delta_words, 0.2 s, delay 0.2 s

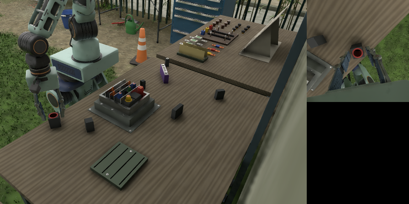R -360 598 700, 0 100 -1, -93 0 -36, 55. Base. Camera 660, 3 60 80, 100 -5 0

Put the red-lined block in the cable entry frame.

R right 0 close 53 B500500500
